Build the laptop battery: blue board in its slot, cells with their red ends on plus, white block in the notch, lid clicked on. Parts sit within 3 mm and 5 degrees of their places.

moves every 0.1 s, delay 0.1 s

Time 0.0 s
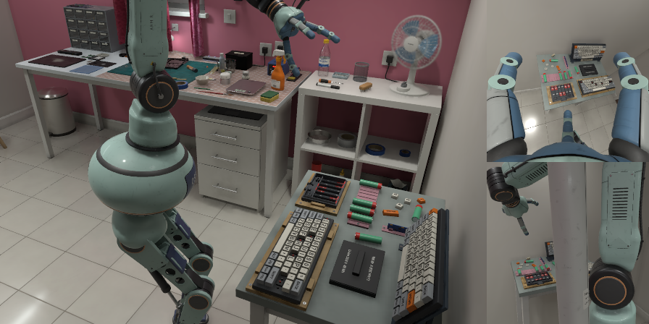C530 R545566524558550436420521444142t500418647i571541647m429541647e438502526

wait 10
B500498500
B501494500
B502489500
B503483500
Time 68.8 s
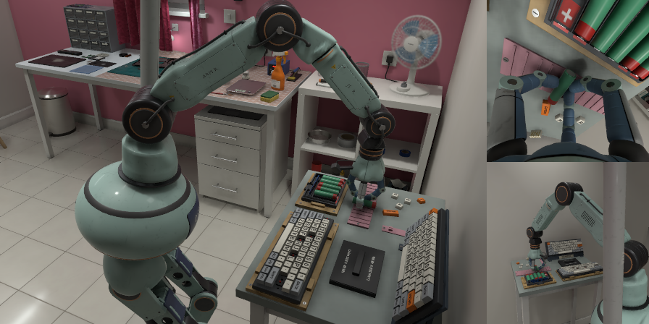C530 R580661480500600500543500590012t500477633i507506633m493506633e515541480

R473481503505500504500
R460485504507500506500
R454491504509500507500
R457496505508500507500
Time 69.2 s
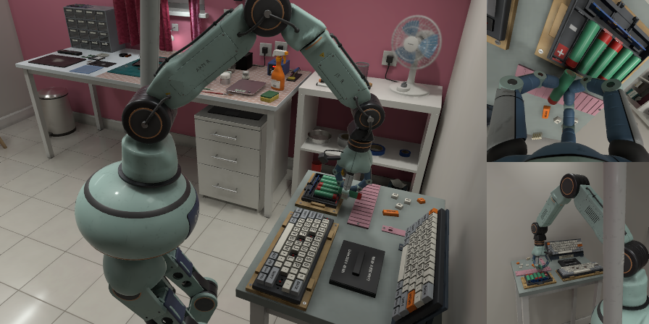C530 R565655482492599510543494590012t500477633i507506633m493506633e507531478

R464500504506501506500
R474502503504500504500
R485503502502500502500
R494503501
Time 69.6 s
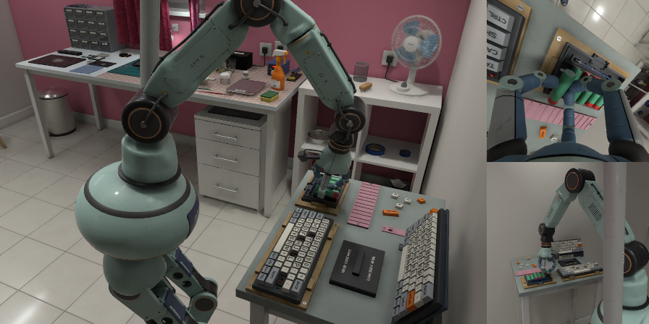C530 R553656484487598516544491589012t500477633i507506633m493506633e504528477

hold
hold
hold
R499502500499500500500
R499505500499500499500
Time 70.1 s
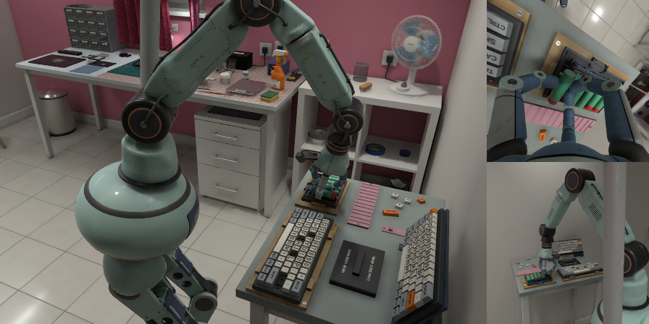C530 R552656484487598516544491589012t500477633i507506633m493506633e504528477

R500506501
R500505500
R501504499
R502502499
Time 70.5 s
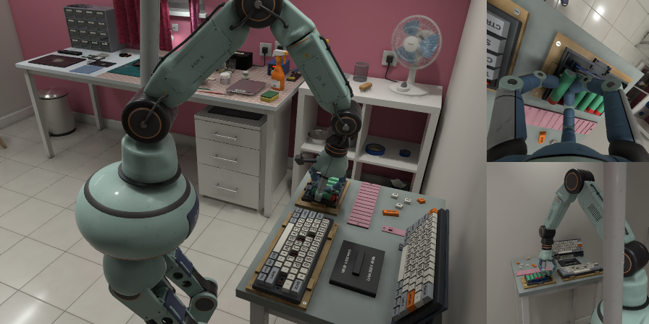C530 R552658484488598515544492589012t500477633i507506633m493506633e505529477

R503501499
R503500499
hold
hold
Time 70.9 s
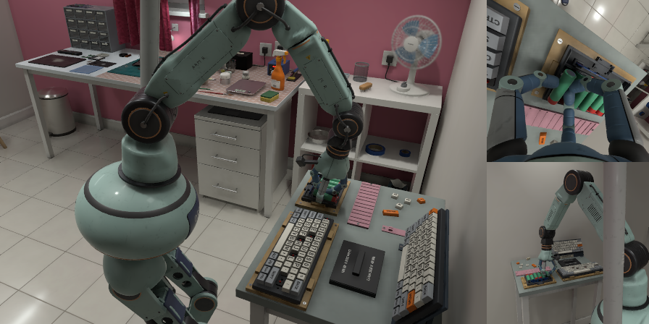C530 R553659483488598515544492590012t500477633i507506633m493506633e506530477

hold
Rt500505498i497496497m502496497
R500499500t500503499i504500499m496500499
R499498500499500499500t500500499i511504500m488504500
R499498500498500498500t500499499i514506500m486506500
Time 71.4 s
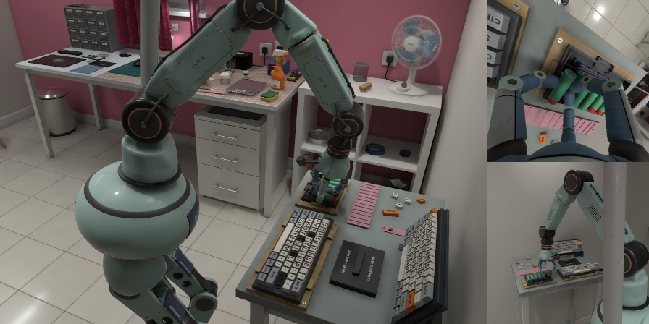C530 R553658483488598515544492590016t500477633i510508632m490508632e505529477

R498498497495500496500t500498499i513506500m487505500
R497498493492500494500i507503500m493503500
R497498490491500493500t500499500i502501500m498501500
R498499489491500493500
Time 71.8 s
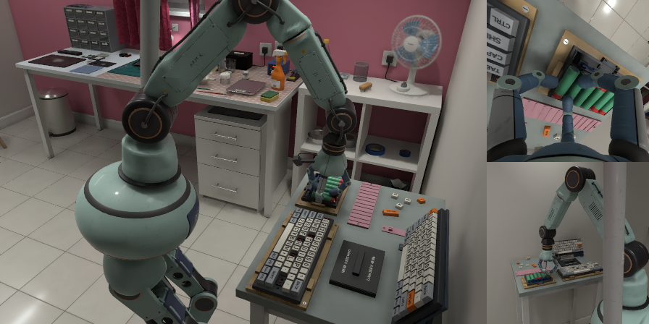C530 R553658480496600505543497590034t500475632i522512632m478512632e502526479

R499502493
R500506498498500499500
R500508499
R500509500i502499503
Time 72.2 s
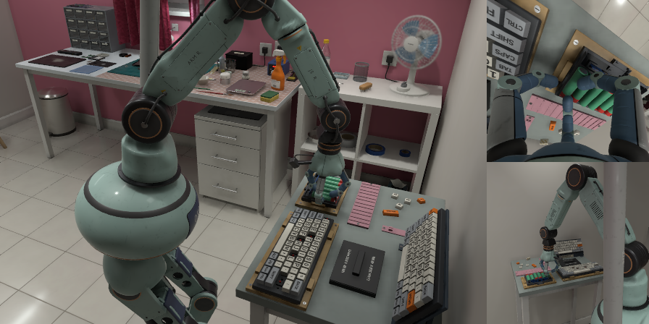C530 R553658478500600500543500590032t500475633i518512629m479512632e501525479

R499510500i504500505
R499511499i506501507
Ri508502509
Ri510503510
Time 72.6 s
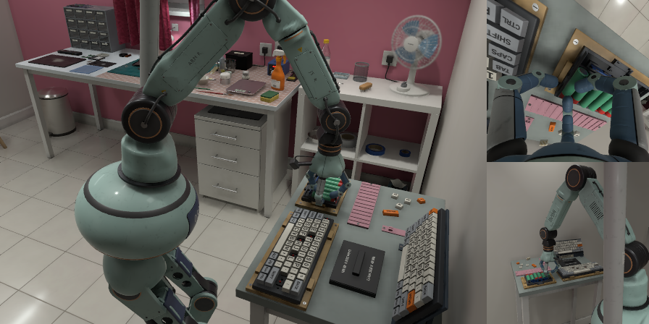C530 R553659479500600501544499590029t500475633i516510626m479512631e502526479

Ri511503511m500501502
Ri512504512
Ri514504513
R498512499499499500500i515505514
R498515500i516505514m499501502
Ri517506515
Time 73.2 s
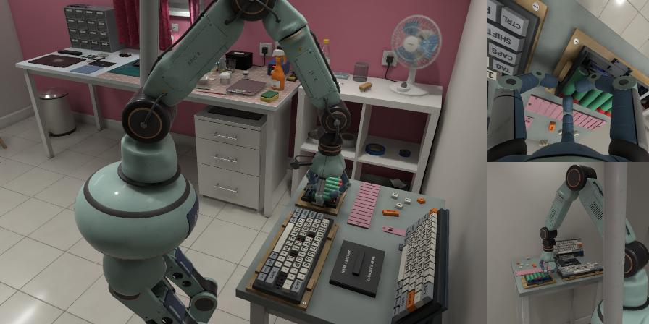C530 R553659479500600501543499590029t500475633i516510627m479511632e502526479

R498515499i518506515
Ri519507515m499502502
hold
R498514499i520508514m498503502
R498507499i521508514
R498500499
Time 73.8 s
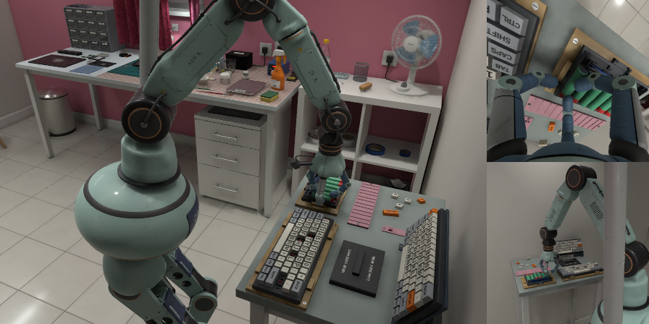C530 R553658478500600501543499590030t500475633i517510630m479513634e501525479

Ri521508512m499500500
R497508500i518508509m501499499
R497514501
R498519500i515508507m501499499
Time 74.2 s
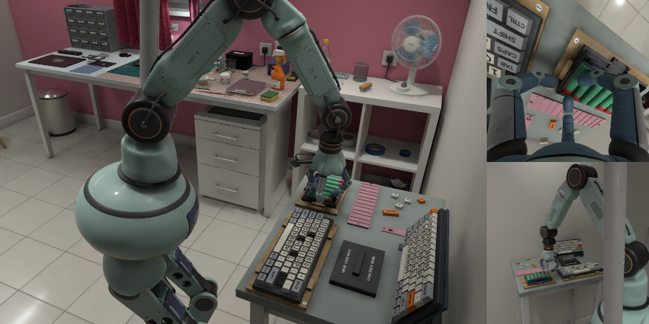C530 R553657478500600501543499590034t500475633i522511633m478513633e501525479

R498521500
R498523499i515509510
Ri515510513
hold
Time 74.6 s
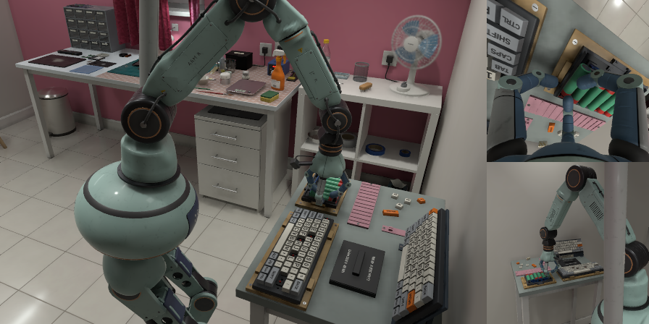C530 R553659479499600502543499590033t500475633i522510627m479513632e502526479

Ri513511515
Ri512511515
Ri511511515
R499515498i511511515
R500511497i510511515
R501507497i510510514
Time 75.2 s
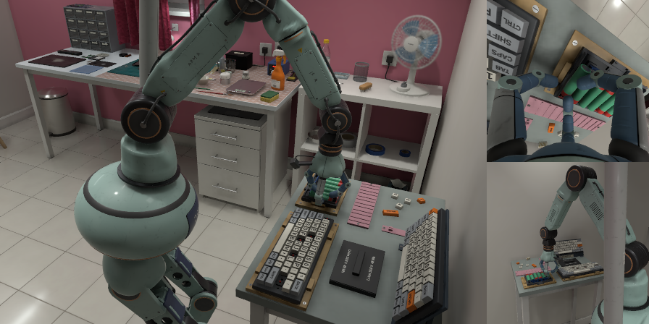C530 R553658478499600502543499590033t500475633i522511629m479513633e502526479

R501505497i509510513
R501504497i508509510
R501504498i507508509
R502505498i506507507
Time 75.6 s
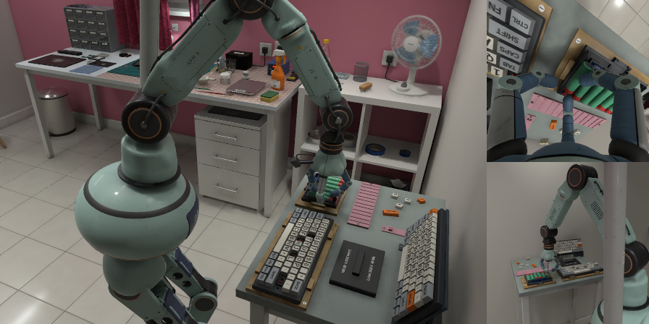C530 R553657477499600501543499590035t500475633i524514635m479513633e500525478

R503506498i505506506
R504507498i503506505
R503507498i503505504
R502507499i503505503
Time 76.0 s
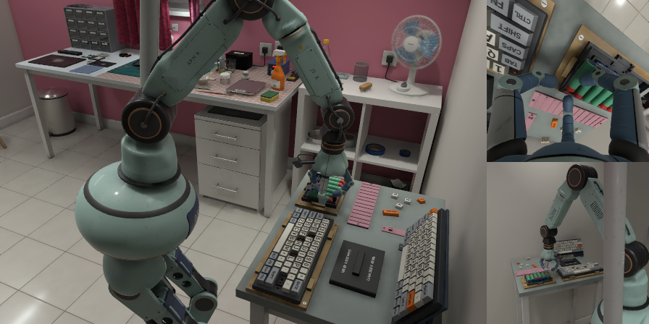C530 R555657477500600501543500590035t500475633i522515636m479513633e501525478

R502507499i504504503
Ri504503503
R500505500i505503502
hold
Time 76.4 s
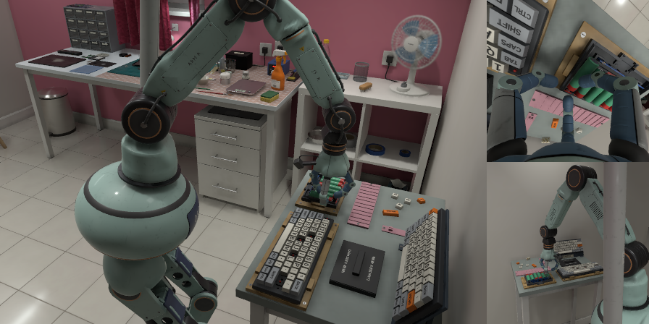C530 R555657476500600500543500590034t500475633i521514635m479513633e501526478

Ri505502502
hold
R499500501499497499500i505501502
R498496502498494499500
R495494504498489498500i504500501
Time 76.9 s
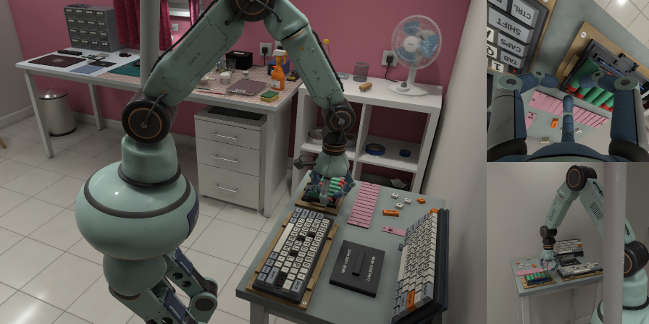C530 R555657476501600500540500592035t500475633i523515635m479513633e501525479

R491494507497484497500i499498499
R487495508497482496500i496498497
R486498509497482496500i496498497
R486501509497482496500
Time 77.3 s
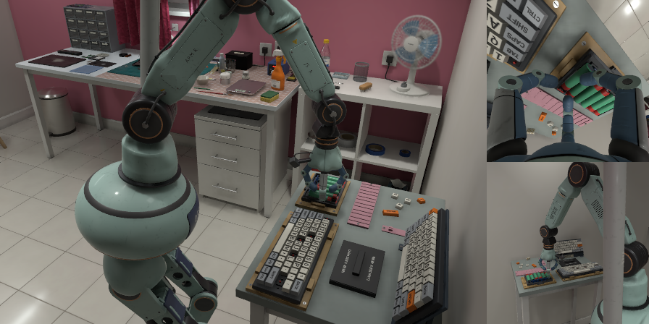C530 R551654479506600496518503598035t500475633i523513634m479513633e495520481

R488504508497483497500
R493506506497486498500
R497507504498490498500
R500507501499495499500
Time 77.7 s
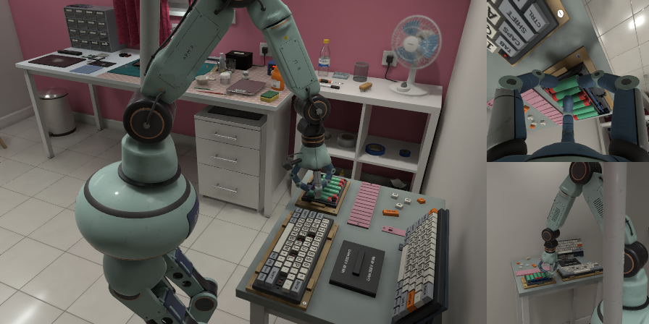C530 R547656483512599494494507600034t500475633i522513633m479513633e494520483

R502505499
R504503498
R505501497
R505500497
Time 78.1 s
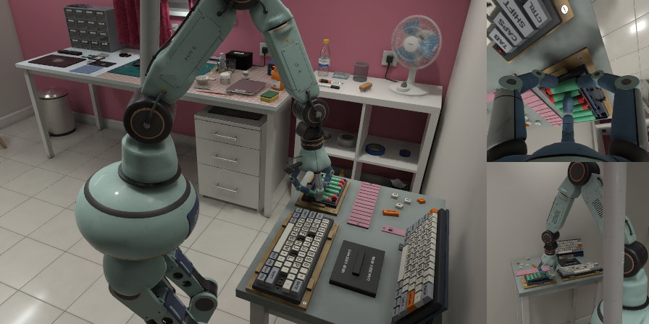C530 R548658482513599494492507599034t500475633i522513633m479513633e496521483

R505500498
R505501498
R504501498
hold
